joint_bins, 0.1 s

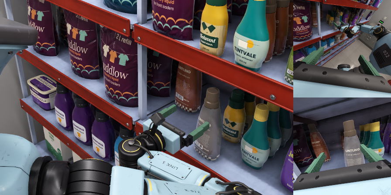R joints 21 68 -42 136 -33 -102 -93, 417 -440 136, 71 -70 7, -70 -71 2, 110. L joints 74 33 -37 88 -59 90 -33, 445 88 289, -19 -87 -46, -98 16 11, 110. Torso joints 418. Camera -460 -353 751, 85 3 -53, 3 -100 0

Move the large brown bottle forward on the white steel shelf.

135 118 126 121 127 137 123 255 128 128 128 128 128 128 128 255 128
